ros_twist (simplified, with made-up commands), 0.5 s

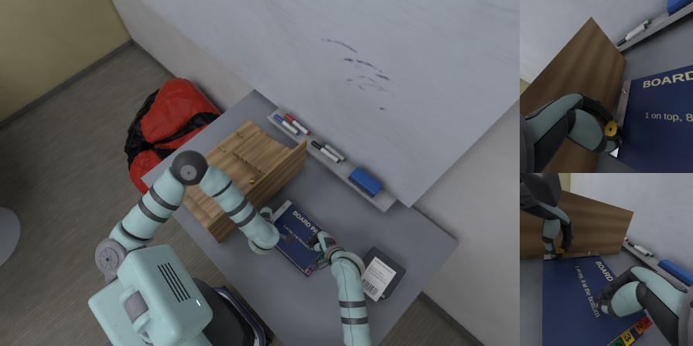R 551 -75 816, -32 38 -87, 76 64 1, 0, tips 13 35 104, 18 43 105, 4 38 102. L 504 77 826, 3 3 -100, -64 -77 -4, 27, tips 13 -20 105, 20 -59 105, 6 -59 105. Base. Camera 307 -203 1872, 26 37 -89, 72 -69 -8

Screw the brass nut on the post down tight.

right_twist: {linear: {x: 0.000, y: 0.000, z: 0.000}, angular: {x: 0.00, y: 0.00, z: 0.00}}
right_gripper: {position: 0.000}
right_thumb: {thumb_x: 0.000, thumb_y: 0.000, thumb_z: 0.000}
right_index: {index_x: 0.000, index_y: 0.000, index_z: 0.000}
right_middle: {middle_x: 0.000, middle_y: 0.000, middle_z: 0.000}
left_twist: {linear: {x: 0.000, y: -0.001, z: 0.000}, angular: {x: -0.01, y: -0.01, z: 2.02}}
left_gripper: {position: 0.026}
left_thumb: {thumb_x: 0.000, thumb_y: 0.000, thumb_z: 0.000}
left_index: {index_x: 0.000, index_y: 0.000, index_z: 0.000}
left_middle: {middle_x: 0.000, middle_y: 0.000, middle_z: 0.000}
cmd_vel: {linear: {x: 0.000, y: 0.000}, angular: {z: 0.000}}
